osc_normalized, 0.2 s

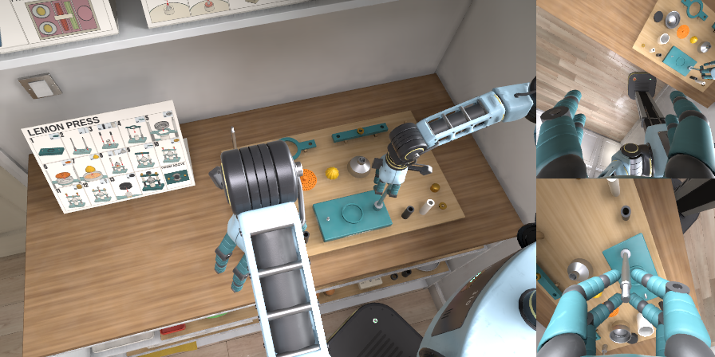R 412 -191 1049, 0 0 -100, -60 80 0, 13, tips 18 -14 129, 19 15 130, -19 10 128, -19 -10 129. L 412 261 1467, 0 0 -100, 0 -100 0, 112, tips 19 66 131, 19 -66 131, -19 -66 131, -19 66 131. Base. Camera 270 383 2047, 34 -32 -89, -68 -73 0

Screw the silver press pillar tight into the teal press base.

[-0.047, 0.018, -0.001, -0.008, -0.010, 0.709, 0.67, 0.000, -0.016, 0.007, 0.000, 0.007, 0.003, 0.000, 0.012, 0.006, 0.000, -0.012, 0.006, 0.000, 0.000, 0.000, 0.000, 0.000, 0.000, -1.00, 0.000, 0.000, 0.000, 0.000, 0.000, 0.000, 0.000, 0.000, 0.000, 0.000, 0.000, 0.000, 0.000, 0.000, 0.000]
